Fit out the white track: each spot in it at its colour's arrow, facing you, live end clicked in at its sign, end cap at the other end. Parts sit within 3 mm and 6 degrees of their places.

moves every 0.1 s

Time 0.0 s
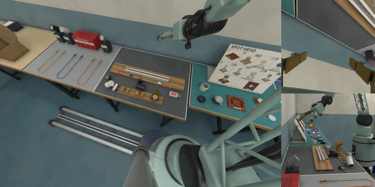C563 R554599410492562578401504486176e557444285 E518563

hold
R499497500500498502500
R499493499499496504500
R500492497498494505500
R500494494497493506500
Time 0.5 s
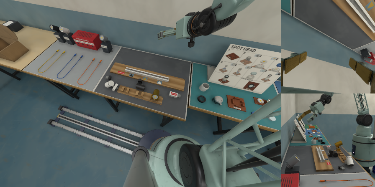C563 R553597409483563576402498480176e560443283 E518563

R500497492496493505500
R499499491495493504500
R500500492493494503500
R500501493493494501500
R500502492493493500500
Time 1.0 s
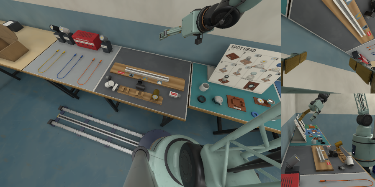C563 R553596404472570566405491469176e564442280 E518563

R500502493493493499500
R500502493492493497500
R499502493492493496500
R500503493492494495500
R500503493492494494500
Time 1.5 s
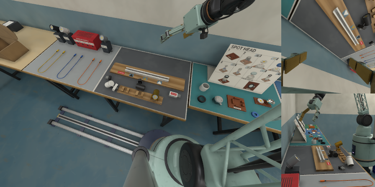C563 R553597400469580552409492459176e564442279 E518563

R500502492493494492500
R500502493493494491500
R499502492494495490500
R500503493494495489500
R500503492495495488500
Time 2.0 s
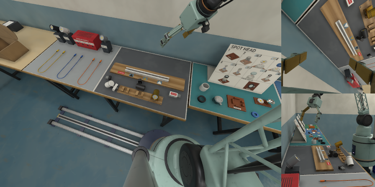C563 R553598396480589540414503449176e561441278 E518563

R501503492495495488500
R500503491496495487500
R500503491497495487500
R499503491498496488500
R500503492498497490500
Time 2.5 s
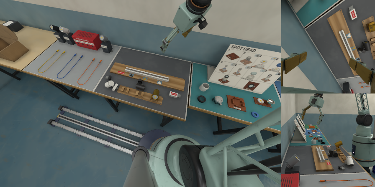C563 R554600392497594535421519442176e555441276 E518563

R500502494499498493500
hold
hold
hold
hold
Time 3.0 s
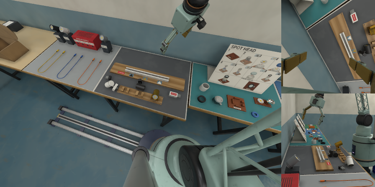C563 R554600390500594534423522441176e554440275 E518563

B500503499
B500507498
B500511497
B500515495
B500520493
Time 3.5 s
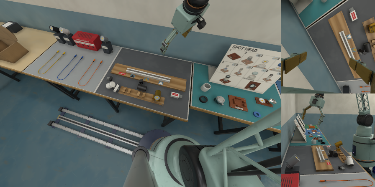C563 R554600390500594534423522440176e554441275 E518563

B500525492
B499529491
B499532490
B499536489
B499540488
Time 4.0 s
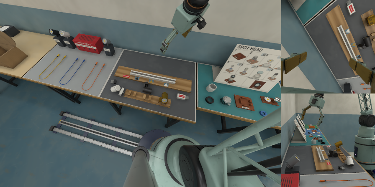C563 R554600390500594534423522440176e556440274 E518563

B498544486
B497548485
B497551484
B496554483
B495557482
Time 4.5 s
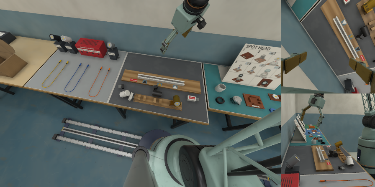C563 R554600390500594534423522440176e557441275 E518563

B494559482
B492562481
B491564480
B491566479
B489567479
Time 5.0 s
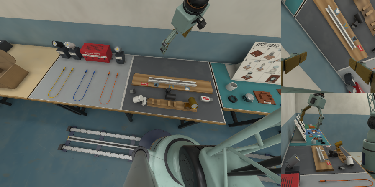C563 R554600390500594534423522440176e557440274 E518563

B487568479
B487570478
B485571478
B483571478
B483570477
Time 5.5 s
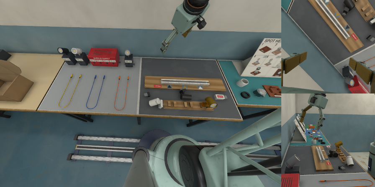C563 R554600391500594534423522440176e554441275 E518563

B481570477
B480569478
B479569478
B478567478
B478566479
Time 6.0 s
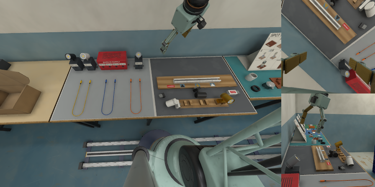C563 R554600390500594534423522440176e557441275 E518563

B477564479
B476561479
B476559480
B477557481
B477554482
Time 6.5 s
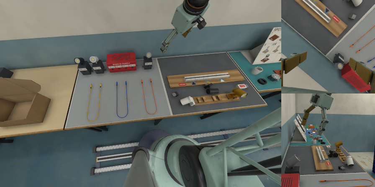C563 R554600390500594534423522440176e557440275 E518563

B476551483
B477548483
B478545484
B479541485
B481538486
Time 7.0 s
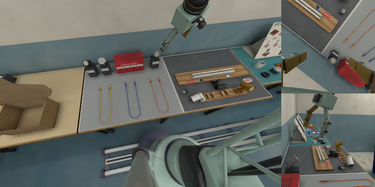C563 R554600390500594534423522441176e556440275 E518563

B482535488
B483531489
B485527490
B486523491
B488520493
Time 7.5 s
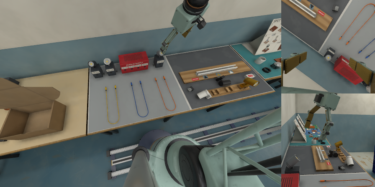C563 R554600390500594534423522440176e554440275 E518563

B491517494
B493513495
B494509496
B496505498
hold
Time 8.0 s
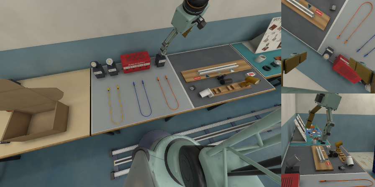C563 R554600390500594534423522441176e554440275 E518563

hold
hold
hold
E500497
E500480
E500452
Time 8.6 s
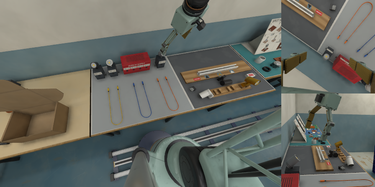C562 R554601390500594534423522441176e554441275 E518561

E500419
E456433
E408459
E370485
E360495
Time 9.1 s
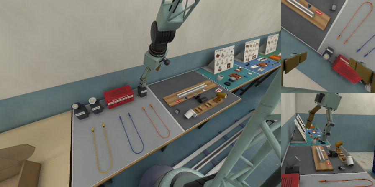C546 R504607395490594533444522420176e539447285 E501545

E369498
E392499
E424500
hold
hold
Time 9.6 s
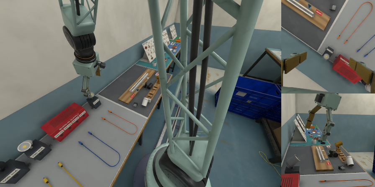C545 R416607372475594523493522403176e503447296 E469545

hold
hold
hold
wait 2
R512505506498501499460
R525511513496502498460
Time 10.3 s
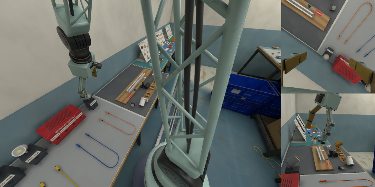C545 R414607371474594522495522402176e502447297 E468545

R536516520494503497460
R542518523493503497460
R546519525492504497460
R546519524491504498460
R545520523491503500500
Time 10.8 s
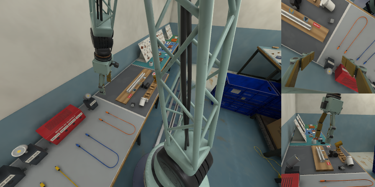C545 R437617384478597509490507401117e505450311 E468545

R544519524491503501500
R542518522492503502500
R540518521492503504500
R540517520493504505500
R539517521494504507500
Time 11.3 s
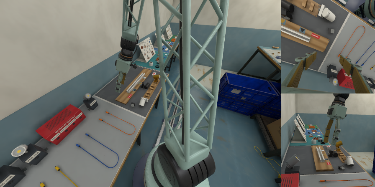C545 R460627396470595494485489402106e513456330 E468545

R537517520494504508500
R537516520496504509500
R536515519497504510500
R537515519498505511500
R537517521499506512500
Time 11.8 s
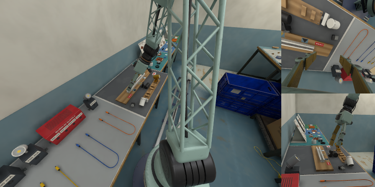C545 R479635406453588489482478404106e529464351 E468545

R537516521501507513500
R539517522503508514500
R541518522505508514500
R543518523506509513500
R544519524508510513500
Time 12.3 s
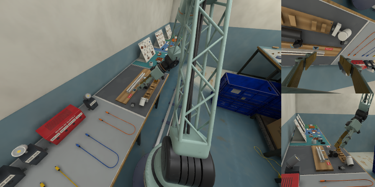C545 R502645419429571501475476406106e555478369 E468545

R545519525510511512500
R545520525511512510500
R545519525511512507500
R544519526512512505500
R542520526512511504500
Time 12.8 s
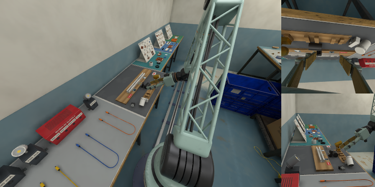C545 R527655433421554528460489409106e583496380 E468545

R536522526511509502500
R518519522508506501500
R501514516506503500500
R496508508
hold
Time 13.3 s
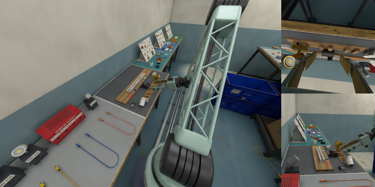C545 R536664443422546541453499412106e593509387 E468545

hold
R499500500
hold
hold
R495503503
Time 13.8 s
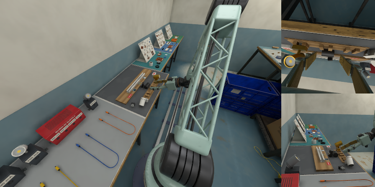C545 R536664443422547542452500412106e592508387 E468545

R488508507
R482511510
R481512511
R481511510
R482511510
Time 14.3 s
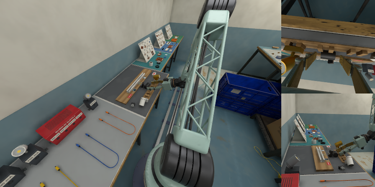C545 R528669448422547542453499412106e586514393 E468545

R484510509
R486509508
R490505505
hold
hold
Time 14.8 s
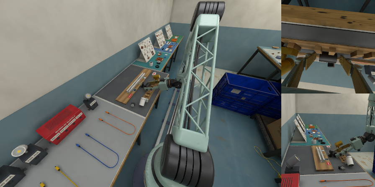C545 R521673452422547542452499412106e581517397 E468545

R501500500500501500460
R500500500500501500460
R500500500500500500460
R500500500500500500460
R500500500500500500460
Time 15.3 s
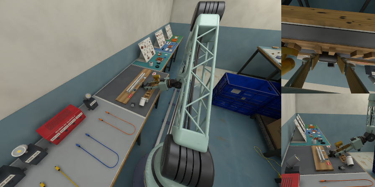C545 R521673451423547542452499412072e581517397 E468545

R500500500500500500460
R500500500500500500490
R499492500501500500490
R498479500502499499490
R495474499505495498500
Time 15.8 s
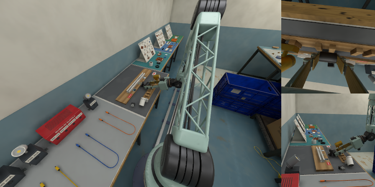C545 R521669451423547543452501412071e580513395 E468545

R492479498510491497500
R490485498513488497500
R490488498514488497500
R491490498514488497500
R490491498514488497500
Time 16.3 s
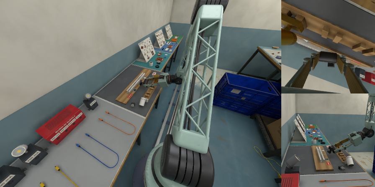C545 R516661450418544537472525407071e577509393 E468545

R490491498514488496500
R490492498514488496500
R490492498514488496500
R490493498514488497500
R491494497514488497500
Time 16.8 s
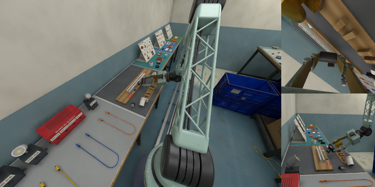C545 R510656449414542529496551414071e574507393 E468545

R492494498514488496500
R491494498514488496500
R490494498514488496500
R490495498514489496500
R491495498514489496500
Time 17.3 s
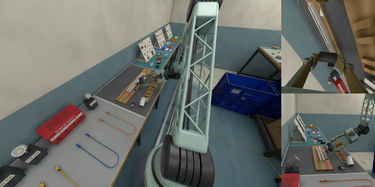C545 R505654448412542521517570431071e570506393 E468545

R492495498514489496500
R491495498513488496500
R490495498513488496500
R491495498514488496500
R492494498514488496500
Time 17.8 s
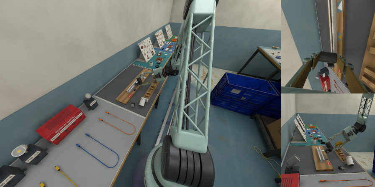C545 R500651447412546512538584461071e565503392 E468545

R491494499514489496500
R490495498514489496500
R491495498514489496500
R491495498514488496500
R491494498513488496500
